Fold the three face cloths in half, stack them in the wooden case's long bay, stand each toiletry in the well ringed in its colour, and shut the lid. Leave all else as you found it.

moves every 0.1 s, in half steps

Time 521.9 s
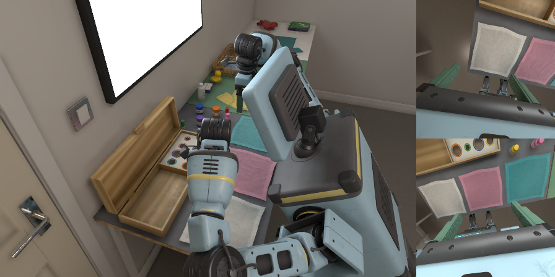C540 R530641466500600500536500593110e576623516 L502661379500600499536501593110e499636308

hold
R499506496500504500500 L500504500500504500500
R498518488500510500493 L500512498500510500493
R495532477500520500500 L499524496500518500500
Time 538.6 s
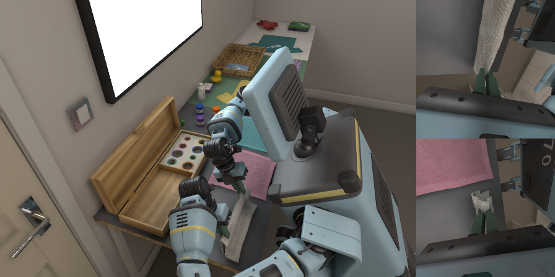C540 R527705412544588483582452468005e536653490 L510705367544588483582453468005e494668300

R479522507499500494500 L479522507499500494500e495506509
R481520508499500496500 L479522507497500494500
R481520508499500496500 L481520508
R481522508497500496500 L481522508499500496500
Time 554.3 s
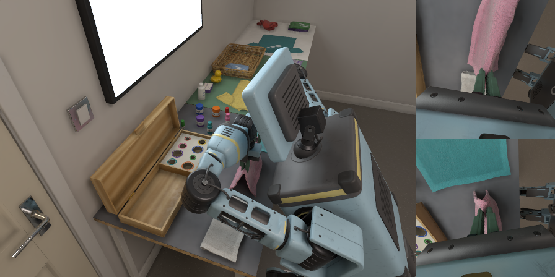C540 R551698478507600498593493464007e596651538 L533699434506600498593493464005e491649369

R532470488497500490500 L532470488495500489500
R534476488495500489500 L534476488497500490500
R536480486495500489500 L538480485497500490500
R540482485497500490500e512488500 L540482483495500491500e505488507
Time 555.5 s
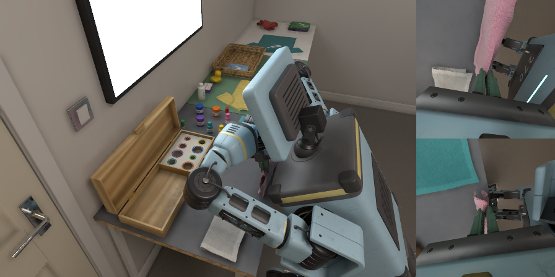C540 R568694471524597491590475465007e600649538 L550694427523597491590475465005e492648371

R492514503499500494500 L490514503497500494500
R487512504499500494500 L487514504497500494500
R485512506497500494500 L485512506497500494500
R483510508497500492500 L481510506497500492500
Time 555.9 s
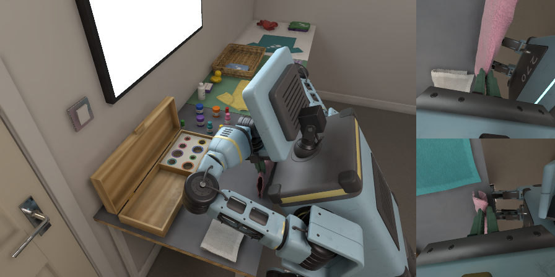C540 R565697472528595489589470466007e597651539 L547697428528595489589470466005e490652370

R479510509497500492500 L477510507497500492500
R473510509497500492500 L475510509497500492500
R472512511497500492500 L472510511497500492500
R474512511497500492500 L472512511497500492500
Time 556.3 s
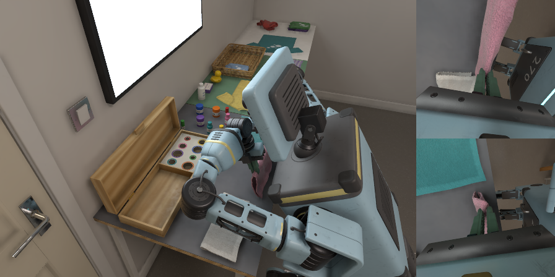C540 R559699475534593487587463466007e593653538 L542699430535593487587463467005e489657369

R474514511497500492500e480504496 L472516511497500492500
R472516511497500492500e480502496 L473516509497500492500
R473518509497500492500 L473518509497500494500
R475518509497500494500 L472518511497500494500
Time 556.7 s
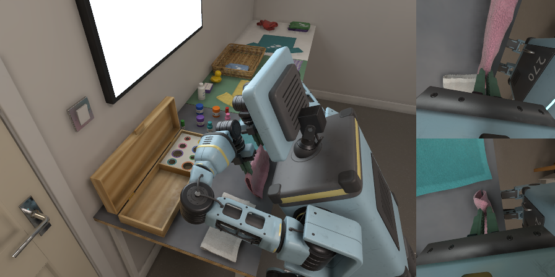C540 R554703477540590485584457467007e589654537 L536703432540590485584457468005e488662369

R474518511497500494500 L474520511497500494500e500514504
R474520511499500494500 L475520509499500494500e498514500
R475520509499500496500 L475522509499500496500e500514504
R475522509499500496500 L473522509499500496500
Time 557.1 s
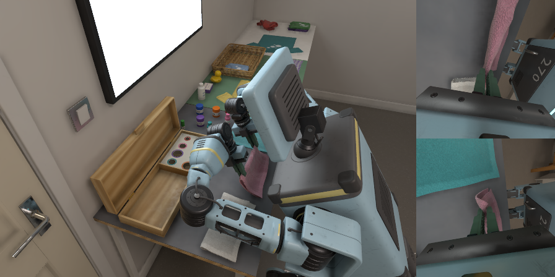C540 R549706479543588483583453468007e585657537 L531707434544588483583453468005e488666370

R474522511499500496500 L475522509499500496500
R475524509499500494500 L477524509499500496500
R477524509499500496500 L477524509497500496500
R477524509499500496500 L477524509499500496500
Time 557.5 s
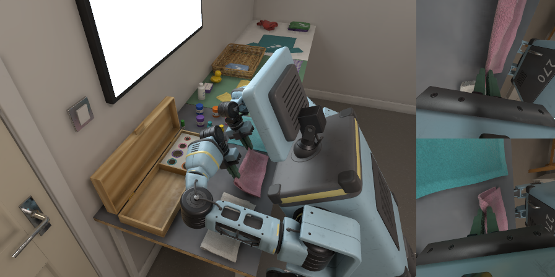C540 R543712481547586482581450469007e580659536 L525713437547586482581449469005e488670371

R477522509499500496500 L477524509499500496500
R477522509499500496500 L477524507
R477522509 L477522509498500498500
R477522509498500498500e481504492 L477520509499500496500
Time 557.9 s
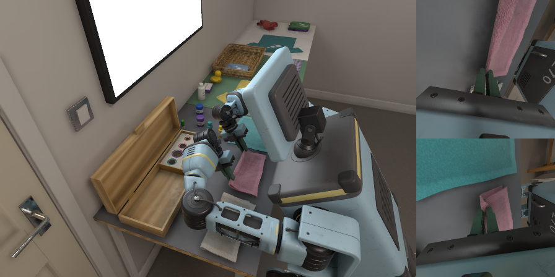C540 R538717483549585481579447469007e576662534 L520718439549585481579447470005e488673372

R477520509 L477518507
R479516507498500498500 L477518507
R483514506 L483514508500500498500
R487510506500500498500 L487510504
